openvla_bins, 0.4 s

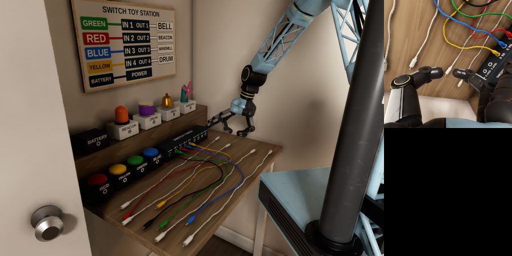R 197 26 1156, -24 89 38, -95 -29 9, 19, tips 0 -22 158, 30 125 157, 0 20 160, -30 125 157. Base. Camera 528, 0 -94 -35

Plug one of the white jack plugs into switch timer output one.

164 134 133 122 187 132 31 128 128 128 128 128 128 128 128 128 128 128 128 128 128 128
